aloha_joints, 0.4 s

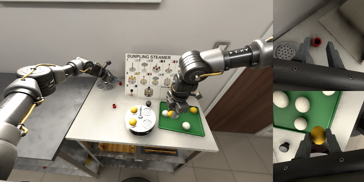R joints 110 20 -116 115 -65 9 74, 467 -148 109, 1 0 -100, -94 -34 -1, 32. L joints 83 28 -101 52 -33 22 -107, 773 216 61, 44 -56 -71, -79 -62 0, 38. Torso joints 745. Base. Camera 132 8 584, 71 7 -70, 9 -100 0
[1.449, 0.495, -1.758, 0.908, -0.568, 0.378, -1.873, 0.34, 1.927, 0.341, -2.021, 2.010, -1.142, 0.161, 1.287, 0.29, 0.745, 0.000, 0.000, 0.000]

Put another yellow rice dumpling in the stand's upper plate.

[1.450, 0.495, -1.757, 0.910, -0.568, 0.376, -1.872, 0.34, 1.913, 0.129, -1.913, 2.012, -1.161, 0.183, 1.653, 0.28, 0.744, 0.000, 0.000, 0.000]
